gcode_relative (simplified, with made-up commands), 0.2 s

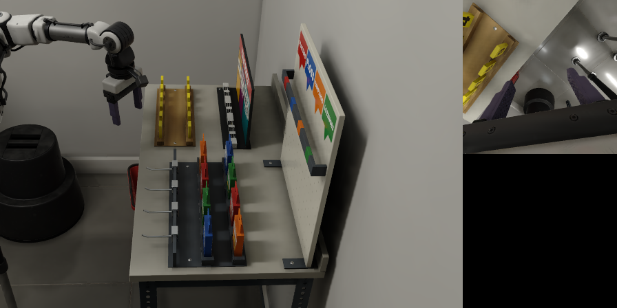R 548 222 119, 6 1 -100, -57 -82 -4, 83. Base. Camera 677 -1064 971, 10 79 -61, 99 -8 6

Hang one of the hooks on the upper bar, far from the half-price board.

G91 G1 X10.1 Y-43.6 Z1.2 A-1.0 B-2.1 C4.0 S55.9
